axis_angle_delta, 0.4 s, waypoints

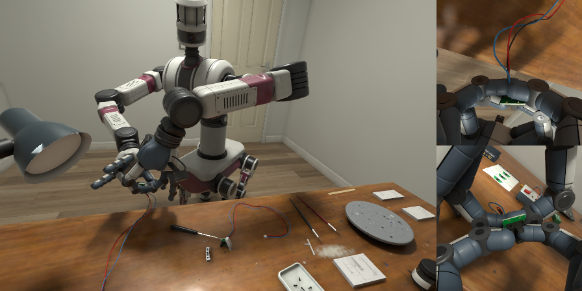R 772 266 88, 49 86 -16, 73 -31 61, 1, tips 0 -4 120, 23 95 136, 0 15 128, -23 95 136. L 772 269 82, 31 -30 -90, 90 -21 38, 0, tips 0 5 128, 23 -77 145, 0 -5 130, -23 -78 145. Camera 1025 623 403, -78 -46 -42, -53 85 6

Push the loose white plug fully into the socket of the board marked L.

right position: -0.7 1.9 -0.1; rotation: 0.30 0.68 0.67 1.4; gripper: 0.1; thumb: 0.0 -0.5 0.8; index: 0.0 0.4 -0.3; middle: 0.0 -1.2 0.0; ring: 0.0 0.4 -0.3
left position: 0.0 -1.4 0.4; rotation: 0.30 -0.41 -0.86 1.0; thumb: 0.0 -1.8 -1.6; index: 0.0 0.0 0.0; middle: 0.0 3.2 -2.8; ring: 0.0 0.1 0.0
